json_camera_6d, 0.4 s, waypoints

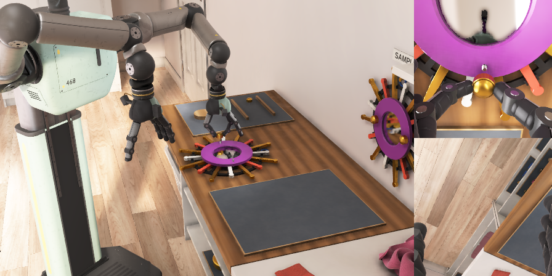R -165 21 1518, 4 90 43, 63 -36 69, 126, tips 0 -75 145, 23 74 147, 0 74 147, -23 74 147. L 48 -19 2055, 6 90 43, -98 12 -14, 20, tips 0 20 144, 23 -78 146, 0 -17 146, -23 -78 145. Base. Camera 939, -4 -90 -43
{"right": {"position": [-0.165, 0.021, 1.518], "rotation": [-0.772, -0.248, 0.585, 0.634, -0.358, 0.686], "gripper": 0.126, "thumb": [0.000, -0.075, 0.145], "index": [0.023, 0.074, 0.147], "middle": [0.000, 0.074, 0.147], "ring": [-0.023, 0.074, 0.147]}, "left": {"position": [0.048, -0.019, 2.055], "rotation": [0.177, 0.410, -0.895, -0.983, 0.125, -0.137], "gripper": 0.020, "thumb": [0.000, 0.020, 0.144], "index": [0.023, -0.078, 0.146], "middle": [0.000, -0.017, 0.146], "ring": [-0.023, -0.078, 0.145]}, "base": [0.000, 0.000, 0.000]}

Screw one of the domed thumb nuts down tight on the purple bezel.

{"right": {"position": [-0.165, 0.021, 1.518], "rotation": [-0.772, -0.247, 0.585, 0.634, -0.359, 0.685], "gripper": 0.126, "thumb": [0.000, -0.075, 0.145], "index": [0.023, 0.074, 0.147], "middle": [0.000, 0.074, 0.147], "ring": [-0.023, 0.074, 0.147]}, "left": {"position": [0.048, -0.017, 2.052], "rotation": [0.174, 0.409, -0.896, -0.983, 0.123, -0.135], "gripper": 0.005, "thumb": [0.000, -0.007, 0.131], "index": [0.023, -0.078, 0.146], "middle": [0.000, 0.023, 0.122], "ring": [-0.023, -0.079, 0.145]}, "base": [0.000, 0.000, 0.000]}
